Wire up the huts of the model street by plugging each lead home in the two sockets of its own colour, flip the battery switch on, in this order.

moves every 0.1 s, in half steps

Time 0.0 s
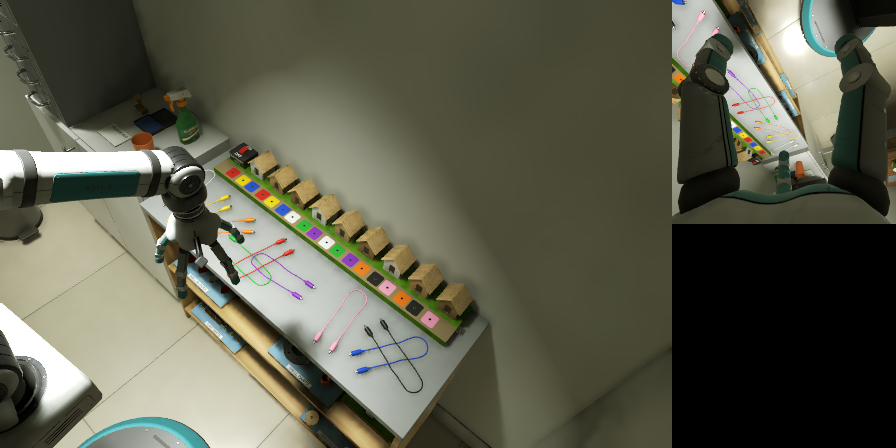C550 R441699396500600500417500556158t500410647i585472647m553573647r447573647l415472647e370597334

R501498498
B503500499
B511499496
B521498491
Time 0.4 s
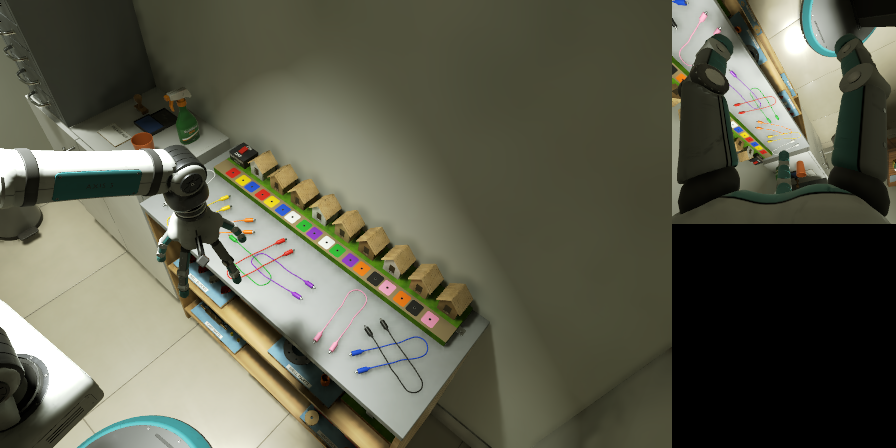C550 R443698397500600500418500557158t500410647i585472647m553573647r447573647l415472647e372597335

B532498487
B540497484
R503502503 B546496481
B549496479
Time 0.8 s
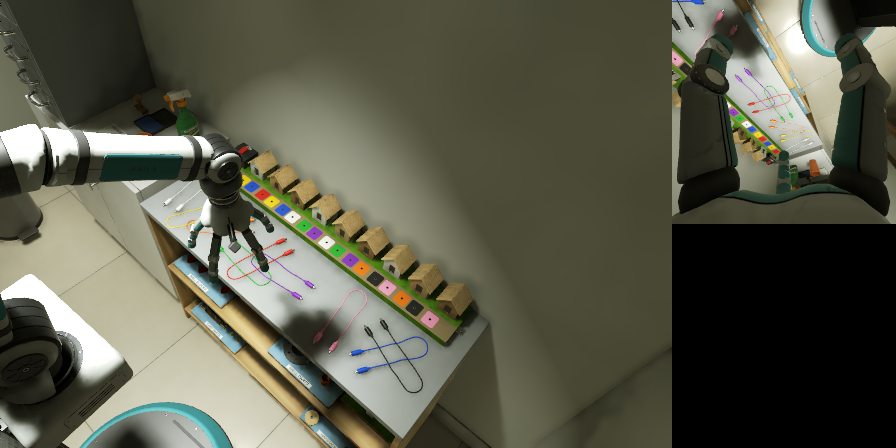C550 R459699406500600500421500561158t500410647i585472647m553573647r447573647l415472647e383597347

B550496479
B548496481
B543496482
B536497485
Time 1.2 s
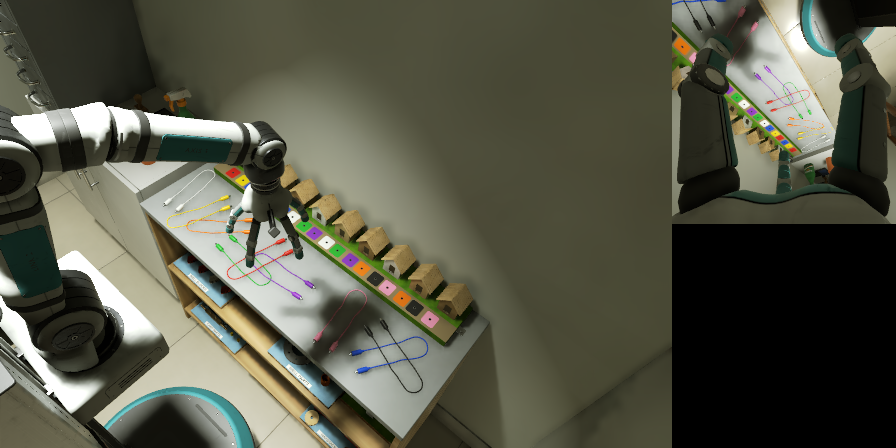C550 R477699416500600500424500565158t500410647i585472647m553573647r447573647l415472647e397597361

B528498488
B518499493
hold
hold
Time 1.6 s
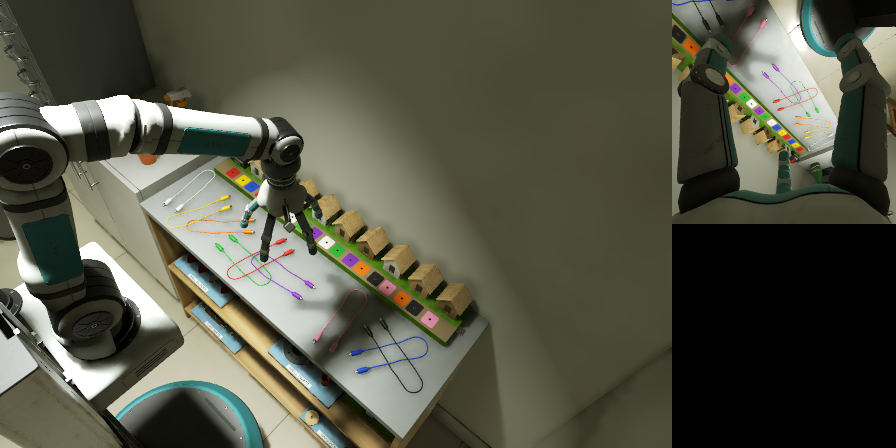C550 R482699419500600500425500567158t500410647i585472647m553573647r447573647l415472647e403597366

hold
hold
hold
hold
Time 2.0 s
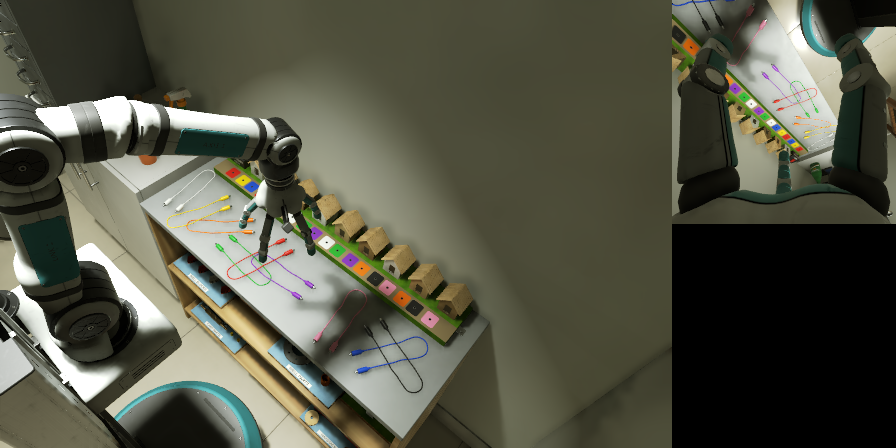C550 R482699418500600500425500567158t500410647i585472647m553573647r447573647l415472647e404597366

hold
hold
R494492498503516497500t500502500i498501500m499499500r501499500l502501500
R489488501506536493500t500505500i495502500m497496500r503496500l505502500
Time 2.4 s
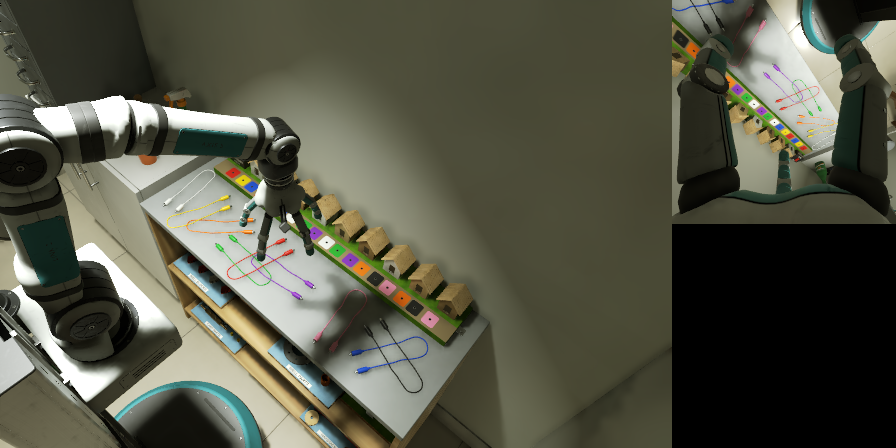C550 R481698419502600501431500572158t500411647i584473647m552572647r448572647l416473647e403597366

R485496502508560492500t500508500i492503500m495493500r505493500l508503500
R481508503512580495500t500510500i491503500m494492500r506492500l509503500
R481514503513592497500t500510500i490503500m494492500r506492500l510503500
R482518506515594498500t500508500i490503500m494492500r506492500l510503500
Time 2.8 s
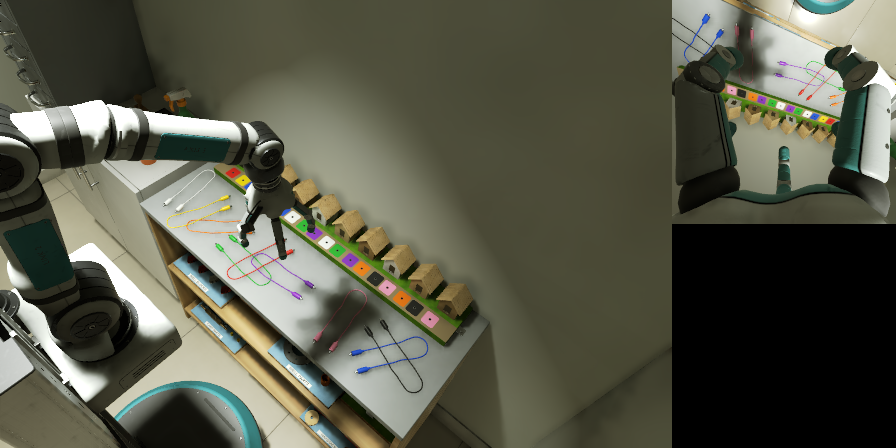C550 R478700420508599506483495598137t500424647i573476647m545562647r455562647l427476647e398596362

R481520508515594500500t500506500i490503500m494491500r506491500l510503500
R479520509516594502500t500505500i490503500m494491500r506491500l510503500
R481520509518594503500t500506500i490503500m494491500r506491500l510503500
R483520510520594503500t500507500i490503500m494491500r506491500l510503500
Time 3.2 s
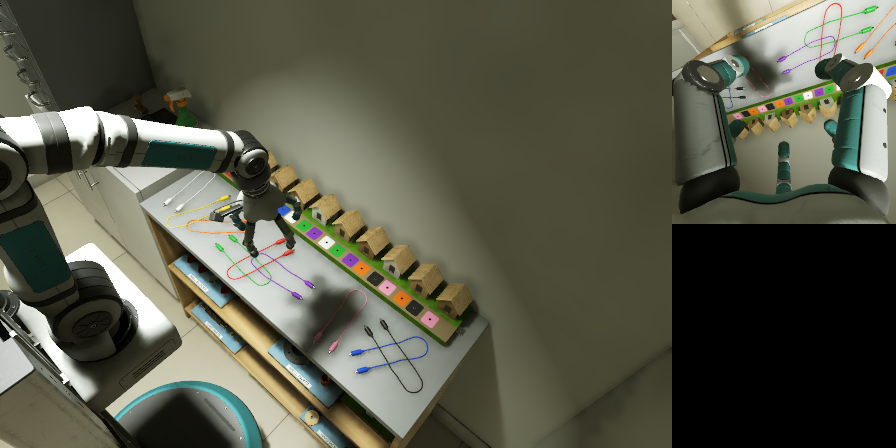C550 R474704423513598511550484585115t500431647i561480647m538552647r462552647l439480647e394596360

R484522512521594506500t500508500i489503500m493491500r507491500l511503500
R484522514523594508500t500508500i489504500m493491500r507491500l511504500
R486522515522594510500t500508500i489504500m493491500r507491500l511504500
R488520515524592510500t500508500i489504500m493491500r507491500l511504500
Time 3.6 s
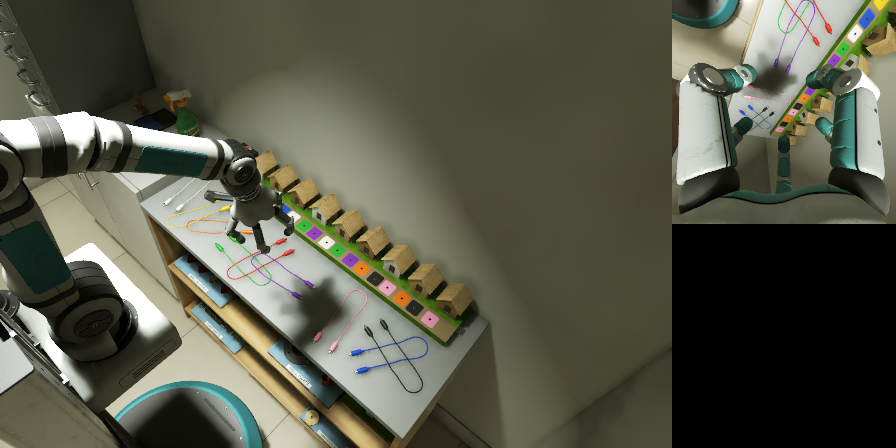C550 R471709426517597516593478530091t500441647i548484647m530541647r470541647l452484647e393596359

R490522516524592512500t500508500i489504500m493490500r507490500l511504500
R490520516526592513500t500509500i489504500m493490500r507490500l511504500
R492520516525592515500t500510500i489504500m493490500r507490500l511504500
R494520515527590515500t500511500i488503500m493490500r507490500l512504500
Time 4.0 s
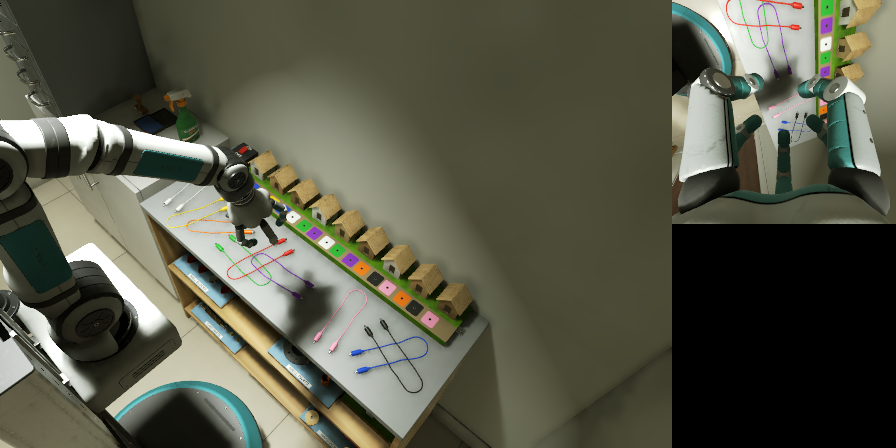C550 R469714430521596521592489462065t500452647i536489647m522530647r478530647l464489647e394596360

R494520515528590518500t500512499i488503499m493490499r507490499l512503499
R495520513528590518500t500512499i488504499m493490499r507490499l512503499
R496520514528590520500t500511500i494502500m496495500r504495500l506502500
R499522512528590520500t500511500i495502500m497496500r503496500l505502500
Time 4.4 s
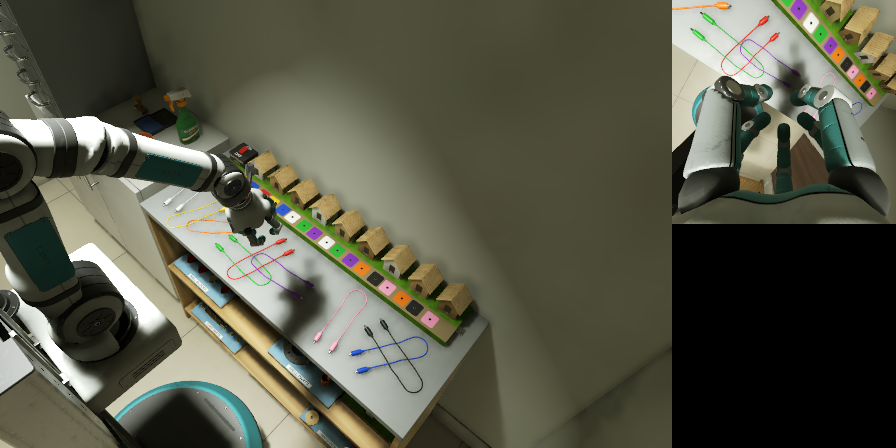C550 R468718434524594526548512413040t500466647i524492647m515521647r485521647l476492647e396596361

R499520510528584520500t500511500i496501500m498497500r502497500l504501500
R498520508524574519500t500504499i498501499m499498499r502498499l502501499
R498518506519556515500t500507497i487504494m492488494r509488494l513504494
R498514506513540512500t500501500i499500500m499499500r501499500l501500500
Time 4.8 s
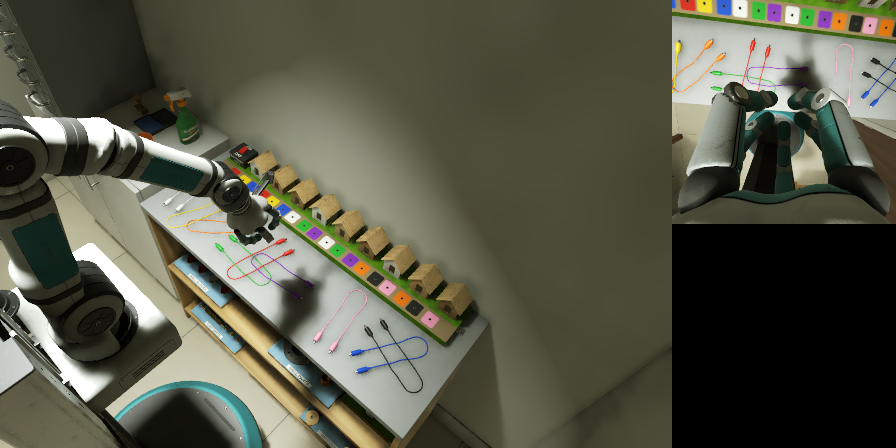C550 R468723436525592528500529404024t500475645i517494644m511514644r490514644l483494644e398596364

R498508501507520506500t500503501l499500501
hold
R499500498500500500500t500502499i498501499m499498499r501498499l502501499
R501498498t500510495i486505492m491488492r509488492l514505492
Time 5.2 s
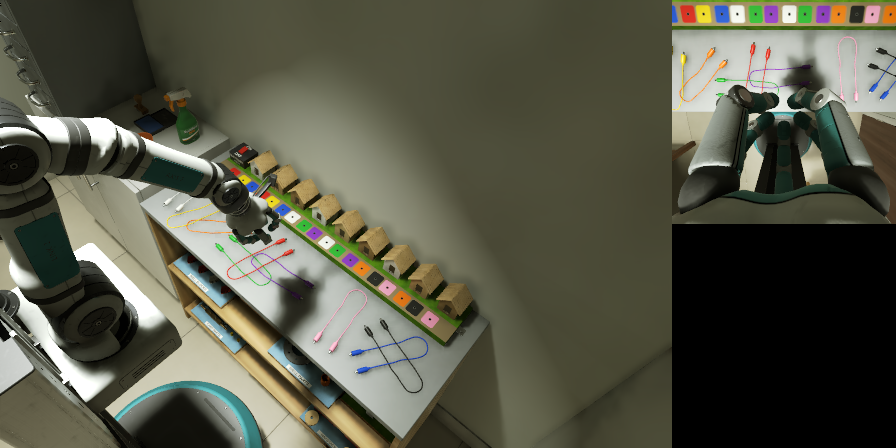C550 R467723436525592529494531405025t500477646i518494645m511516645r489515645l482494645e399596365

R499498502500498500500t500499501i504499501m502503501r498503501l496499501
R489498520498488499500t500493502i511497503m507509503r493509503l489496503
R476504543494474498500t500488503i516495504m510514504r490514504l484495504
R463520571486454498500
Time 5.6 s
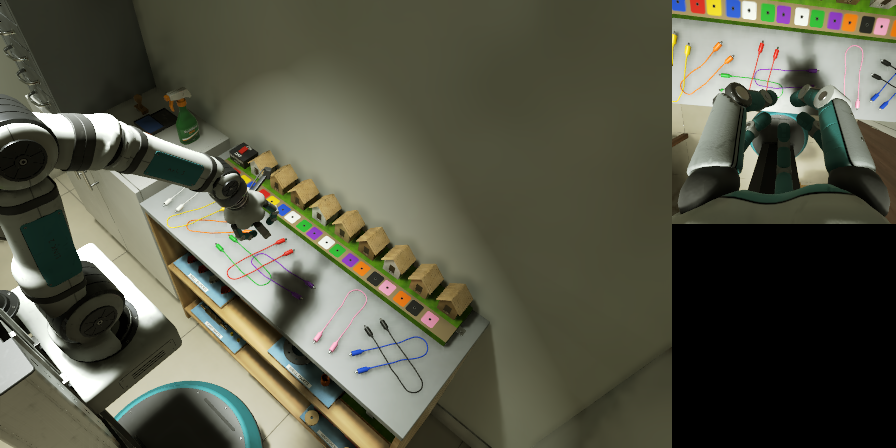C550 R464724443522593529507528404038t500472647i526492646m516522646r484521646l474492646e400597367

R454540589479438501500
R449554600475430502500
R447558600477428502500
R445560599479426501500
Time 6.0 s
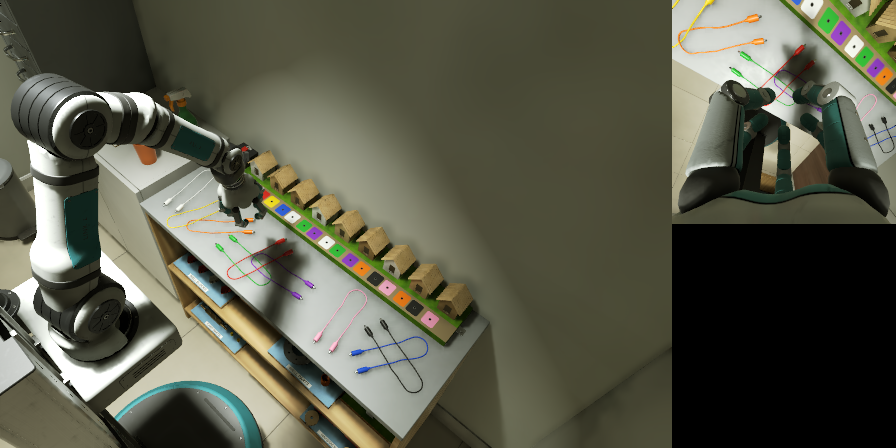C550 R452736464509598519554511417044t500470647i529491646m518524646r482524646l472491646e410601386

R446562597479426501500
R446564595481428501500
R447566594485430500500
R447566594487430501500
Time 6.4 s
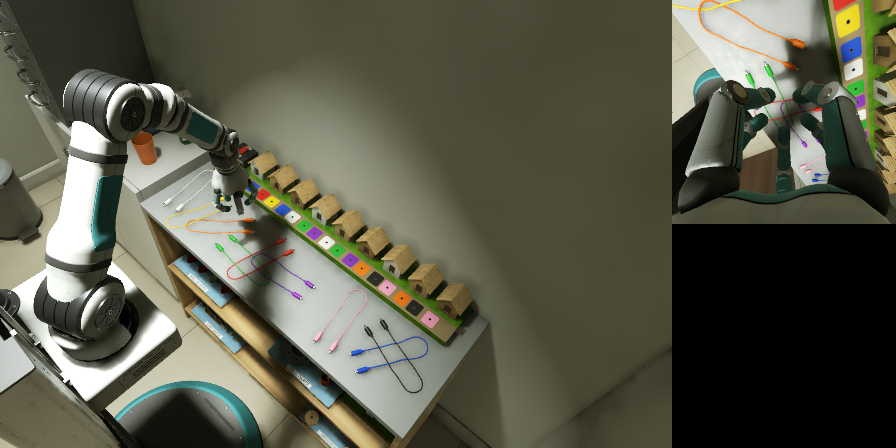C550 R440750484502600508589501455044t500470647i529491646m518524646r482524646l472491646e414613409

R449566594489432501500
R450568595492434500500
R451570591494438500500
R453566583496444501500
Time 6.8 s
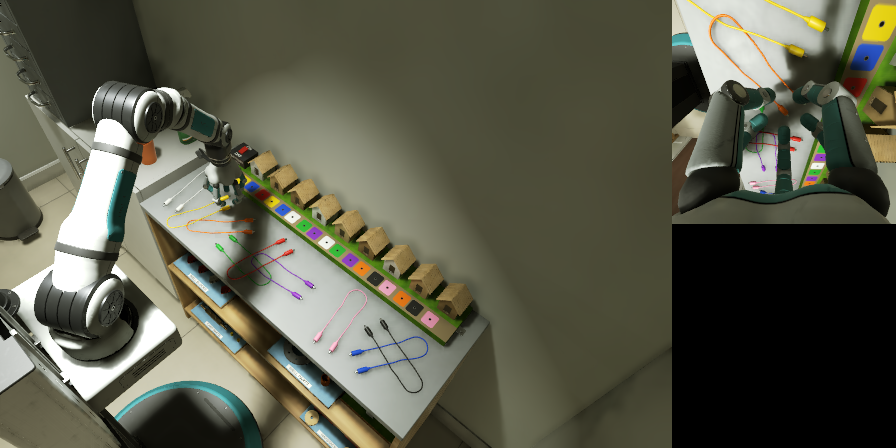C550 R430766505500600500600500501044t500470647i529491646m518524646r482524646l471491646e412631429

R460560572498454499500
R472550553500470500500
R483540535502484501500
R492520516502494501500
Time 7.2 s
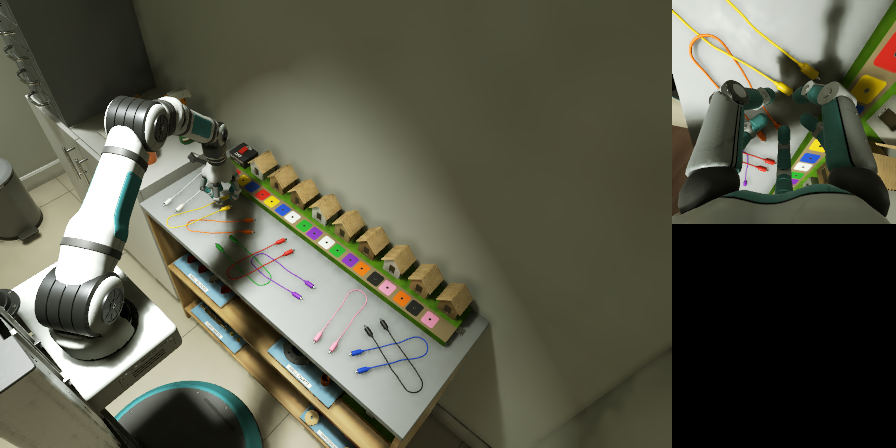C550 R424776515500600499598500521044t500470647i529491646m518524646r482524646l471491646e410646439

hold
hold
R501498496
hold
hold
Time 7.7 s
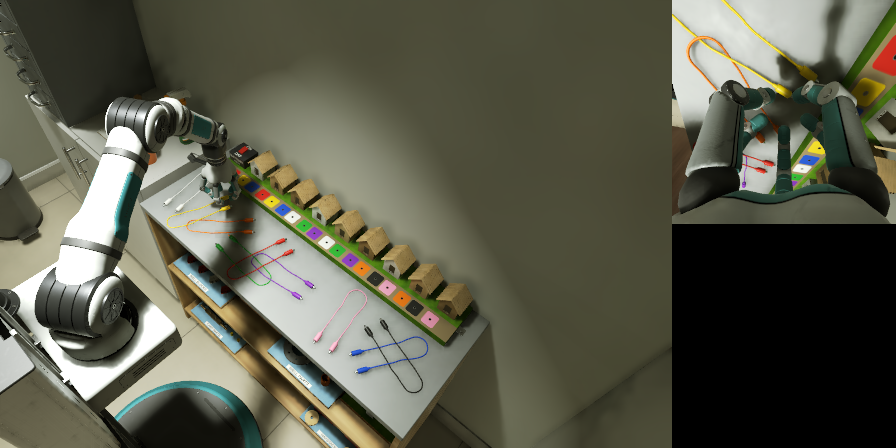C550 R424776516500600500598500521044t500470647i529491646m518524646r482524646l471491646e410647439

hold
R502496494
hold
hold
hold
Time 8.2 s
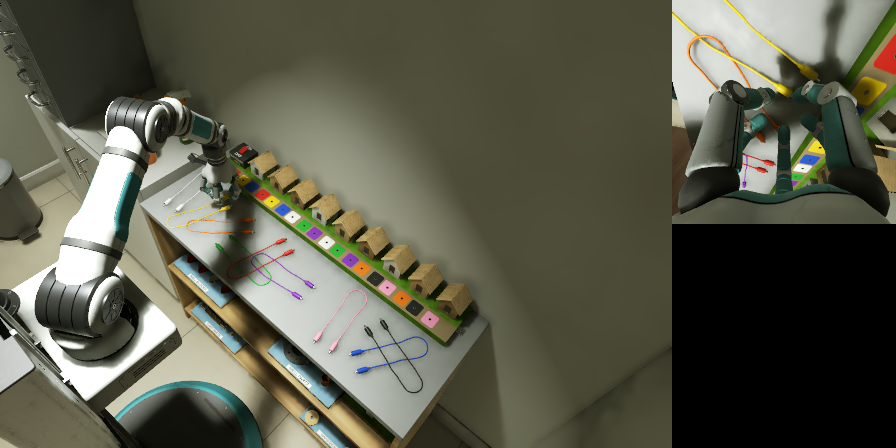C550 R424776515500600500598500521044t500470647i529491646m518524646r482524646l471491646e410647439

R499516498
R497538497
R497550497
R498548499
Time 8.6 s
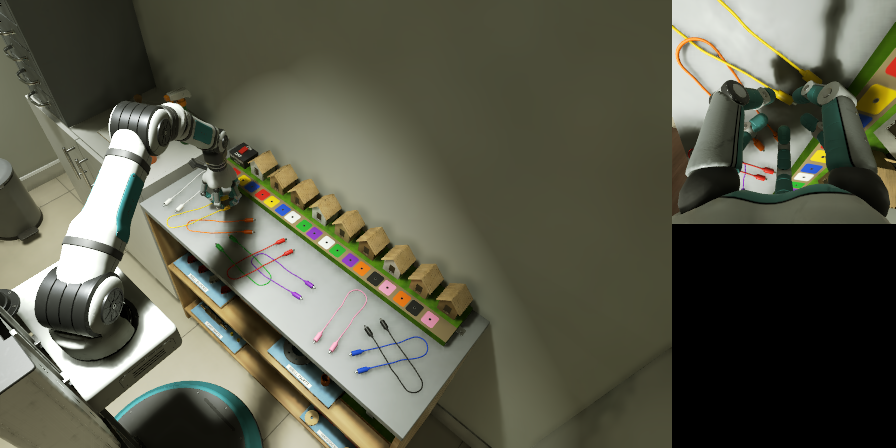C550 R424783515500600499598500521044t500470647i529491646m518524646r482524646l471491646e410651441

R499542498
R499536496
R501524498
R501516498
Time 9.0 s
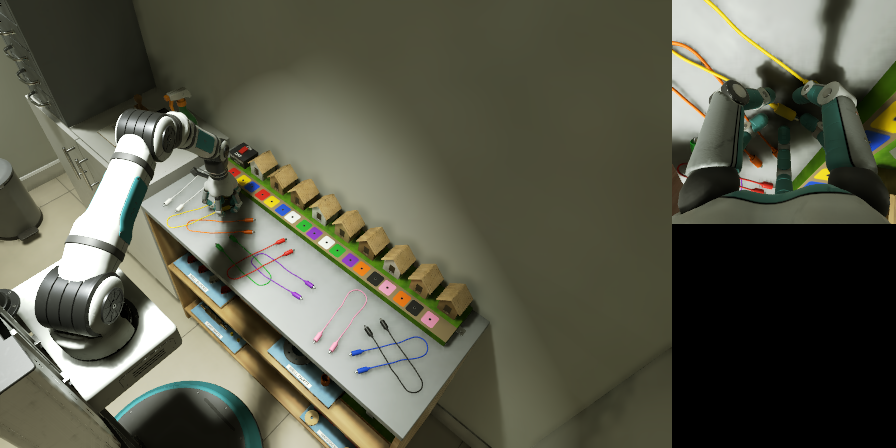C550 R423791515500600499598500521044t500470647i529491646m518524646r482524646l471491646e410657443

hold
hold
hold
hold
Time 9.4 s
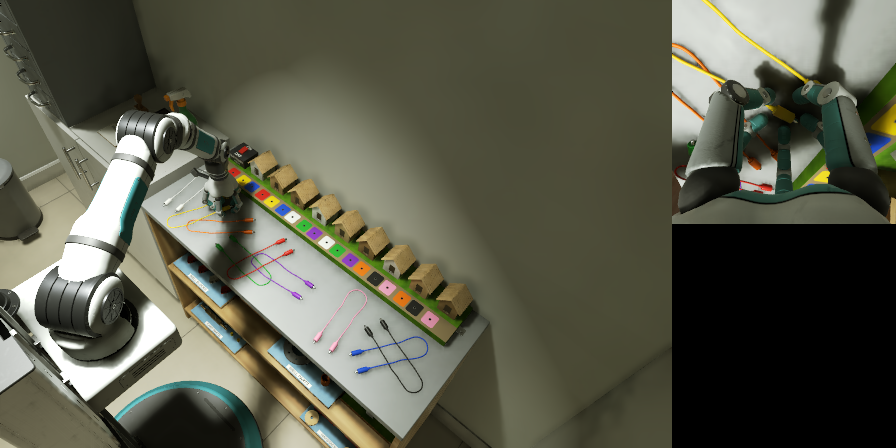C550 R423792515500600500598500521044t500470647i528491646m518525646r482524646l471491646e410658443

hold
hold
hold
Rt500503500i497501500m498498500r502497500l503501500
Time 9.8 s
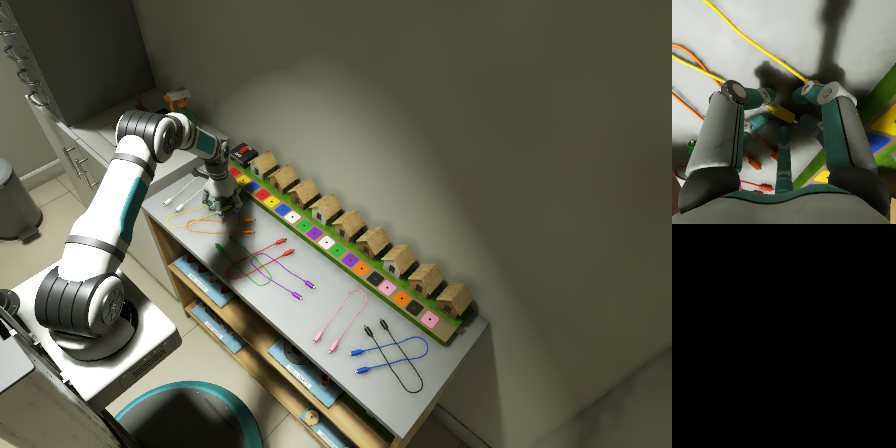C550 R423792515500600500598500521044t500470647i528491646m518525646r482524646l471491646e410658443

Rt500507500i494502500m496495500r504495500l506502500
Rt500510500i491503500m494492500r506492500l509503500
Rt500512500i489503500m494491500r506491500l511503500
Rt500512500i489503500m493490500r507490500l511503500
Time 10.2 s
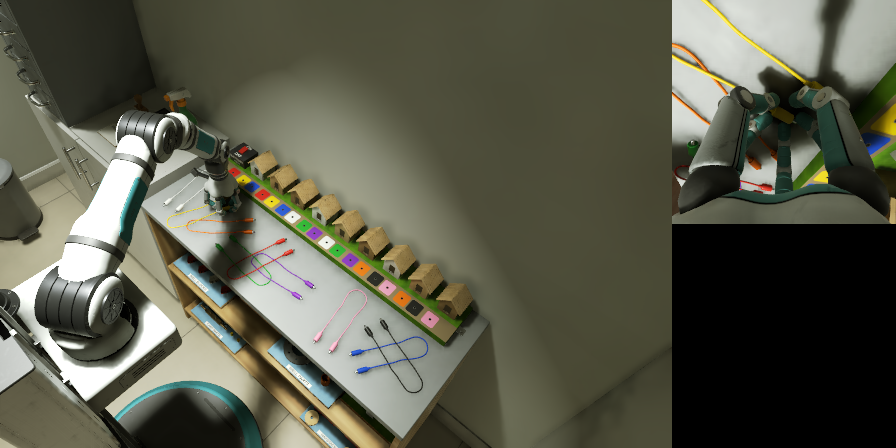C550 R423792516500600500598500521027t500479647i521493647m513518647r487518647l479493647e410658443

Ri489503500m493490500r507491500l511503500
Rt500506497i494502497m495493496r505493496l508502496
Rt500513493i488504493m490487491r510487491l516505491
Rt500518491i486505491m486483488r513483488l521507488
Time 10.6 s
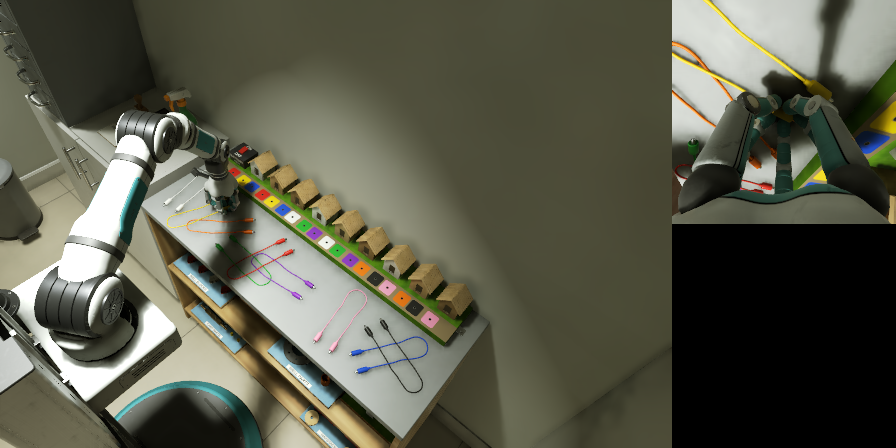C550 R424791515500600500598500521021t500482648i510497644m513515648r490514647l482494648e410657443

Rt500517492m486483489
hold
hold
R501494488500506500500
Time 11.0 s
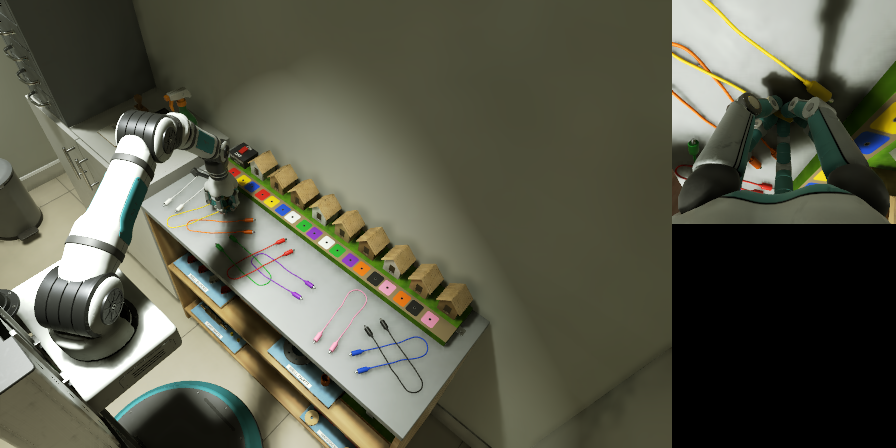C550 R424791515500600500598500521019t500483648i507498643m512514648r490513648l483497648e410657443

R502484478500514500500
R505478464502524501500
R506476454502532501500
R508484446500540500500
